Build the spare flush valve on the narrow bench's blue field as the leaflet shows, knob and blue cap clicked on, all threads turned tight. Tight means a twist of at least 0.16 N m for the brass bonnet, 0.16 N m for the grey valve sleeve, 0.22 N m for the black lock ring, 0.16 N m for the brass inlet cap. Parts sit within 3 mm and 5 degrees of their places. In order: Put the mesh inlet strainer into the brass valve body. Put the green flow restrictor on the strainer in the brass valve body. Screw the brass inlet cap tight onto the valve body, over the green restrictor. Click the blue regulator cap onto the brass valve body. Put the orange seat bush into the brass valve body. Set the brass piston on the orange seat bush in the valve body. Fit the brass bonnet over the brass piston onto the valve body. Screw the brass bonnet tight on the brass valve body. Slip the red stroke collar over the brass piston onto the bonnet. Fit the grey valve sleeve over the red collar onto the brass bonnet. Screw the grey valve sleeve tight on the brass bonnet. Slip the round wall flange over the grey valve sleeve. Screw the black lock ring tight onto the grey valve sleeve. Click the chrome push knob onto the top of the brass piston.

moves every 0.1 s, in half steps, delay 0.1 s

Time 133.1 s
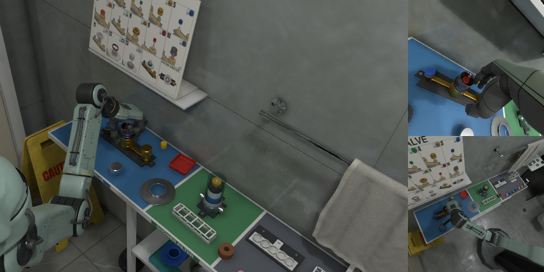C539 R460719508502600502574497567055t520519649i530594650m508593649r487548580e435712412

R510498582i501501500
R479498574i500504500
R457498547
R446498515t507506500i500502500
R453502482t507509500
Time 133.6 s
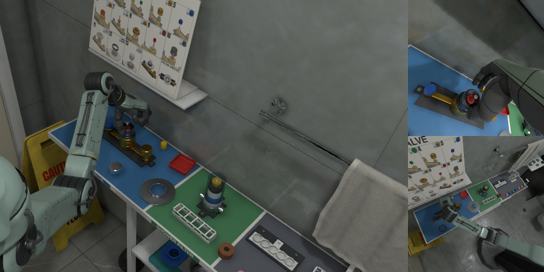C539 R458719523502600501574498568059t517514648i531593649m509593649r487548580e433701422

R494502448t502504500
R530500429t500501500
R525504433t499499500
R503504449i498490500m499498500
R517502479i499489500
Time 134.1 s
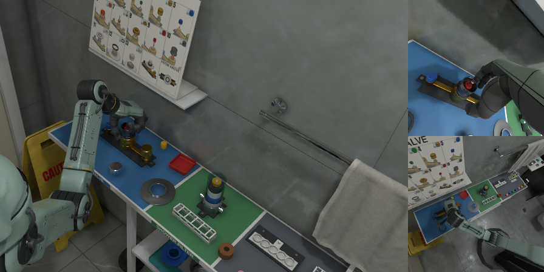C539 R459719510502600502574497567058t520520648i531601650m509593649r487548580e434710414

R538502502i500489500
R535500505i500495500
R516500500i500501500m500501500
R502498499i500503500
hold
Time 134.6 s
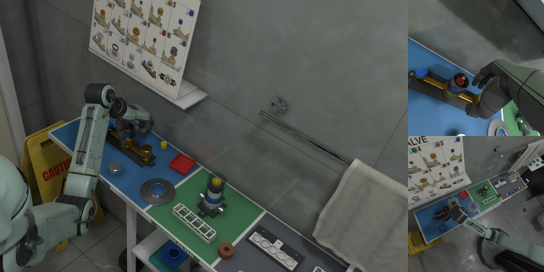C539 R465720508502600501574498567053t520519648i530590650m508593650r487548580e437711413

Ri500502500
hold
R502500499
R502500499
hold
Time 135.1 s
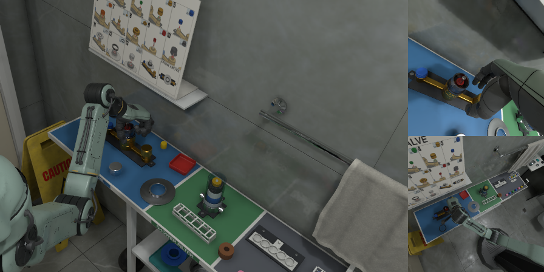C539 R465719508502600501574498567055t520519648i530593650m508594650r487548580e437711413

hold
R498500544
R493498585
R476498579
R462500548
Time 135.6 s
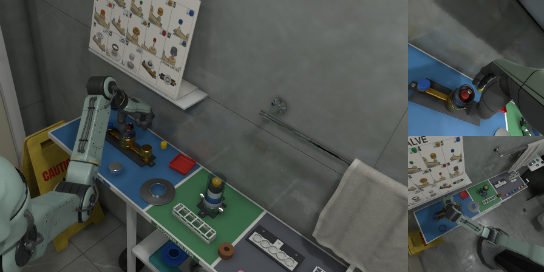C539 R464719519502600500574498567059t516516648i530593650m508594650r487548580e437705419

R449500512t507508501
R453502480t507511500
R492502448t502505500
R532500429t500501500
R527502432t499499501m500494500
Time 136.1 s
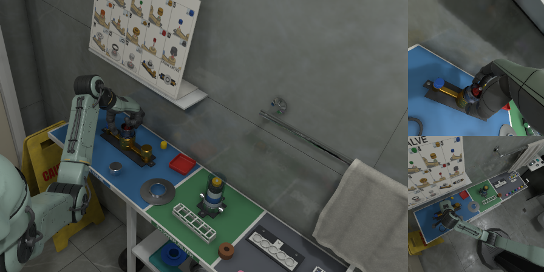C539 R457719516503600502574497567058t521521648i532599650m508597650r487548580e432706418

R503502451t499498500i499491500
R517502481i500490500m500499500
R540502508i500490500
R534500549i500496499m500501500
R508498581i500501500
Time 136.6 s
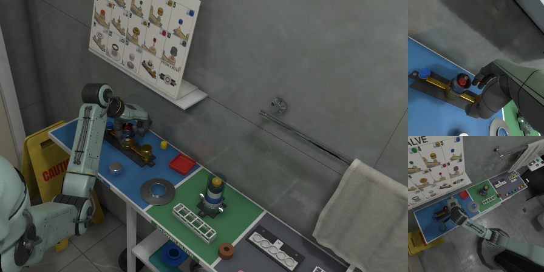C539 R464720510502600501574498567054t520519649i531590650m508593650r487548580e436711413

R478498577i500503500
R458498549
R447498513t507507501
R453502480t507511501
R492502448t503505500
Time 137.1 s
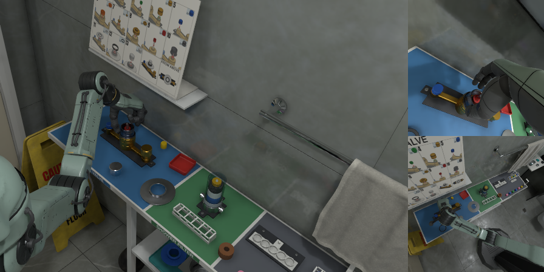C539 R456720522502600501574498567056t519518649i531593650m508593650r487548580e434702422

R530500429t500501500
R525502433t499499500m500494499
R503502451i499491500
R517502481i499490500m500499500
R538502508i500490499m500501500
